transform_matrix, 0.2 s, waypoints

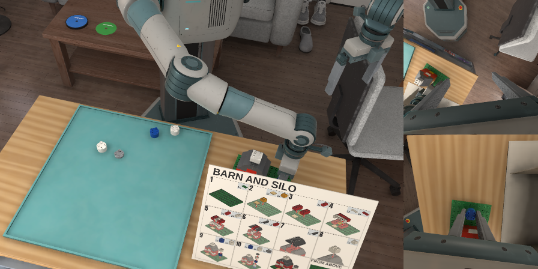R 688 117 32, 1 0 -100, 80 -60 1, 31. L 549 331 288, 0 0 -100, -15 99 0, 128. Base. Camera 1213 -349 1064, -58 20 -79, 26 96 6
right matrix: 0.602 0.798 0.013 0.688 0.798 -0.602 -0.002 0.117 0.006 0.012 -1.000 0.032; gripper: 0.031
left matrix: -0.989 -0.151 0.000 0.549 -0.151 0.989 0.002 0.331 0.000 0.002 -1.000 0.288; gripper: 0.128
base: 0.000 0.000 0.000

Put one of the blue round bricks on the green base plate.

right matrix: 0.605 0.796 0.015 0.688 0.797 -0.605 -0.001 0.116 0.008 0.013 -1.000 0.026; gripper: 0.000
left matrix: -0.989 -0.151 0.000 0.549 -0.151 0.989 0.003 0.330 -0.001 0.003 -1.000 0.288
